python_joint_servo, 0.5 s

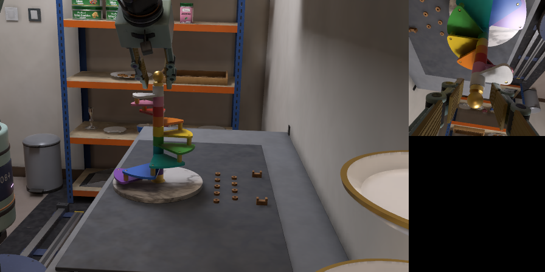R joints 35 31 93 35 84 -138, 686 -223 1100, 3 68 -73, -100 2 -2, 51. Torso joints 19. Base. Camera 853 -1413 1293, -3 96 -28, 100 4 3
arm.servo_j([0.614, 0.550, 1.628, 0.619, 1.460, -2.405])
arm.gripper.move(0.051)
torso.move(0.019)
base.move(0.000, 0.000, 0.000)

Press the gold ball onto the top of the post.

arm.servo_j([0.602, 0.548, 1.656, 0.626, 1.430, -2.412])
